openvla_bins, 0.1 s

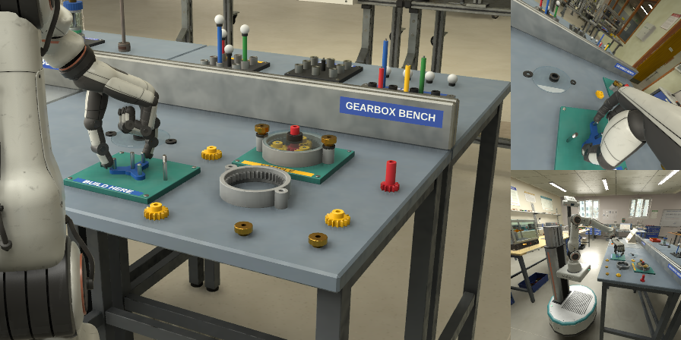R -234 -31 1428, 2 92 38, 86 -21 47, 36, tips 22 28 177, 22 106 178, 9 64 89, -14 61 79, -31 60 72. Base. Camera 536, 0 -93 -36

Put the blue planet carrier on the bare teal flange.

128 129 128 128 128 128 38 128 128 128 128 128 128 128 128 128 128 128 128 128 128 128 128 128 128
